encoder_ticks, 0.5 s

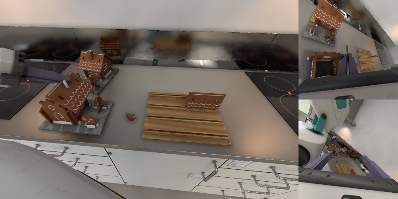R joints 19 50 60 132 -40 88 -21, 234 -238 413, 36 93 -7, 88 -32 35, 128. L joints 75 127 -80 113 -39 48 2, 360 492 176, 72 -37 -59, 25 -67 70, 7. Torso joints 390. Base. Head 25 44. Camera 144 35 454, 64 31 -70, 43 -90 0
2264,2612,2736,3555,1590,3048,1810,128,2904,3488,1141,3339,1605,2596,2076,7,390,0,0,2048,2337,2554

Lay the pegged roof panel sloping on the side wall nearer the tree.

2264,2612,2736,3555,1590,3048,1810,128,2914,3487,1111,3322,1611,2598,2042,8,390,0,0,2048,2336,2553
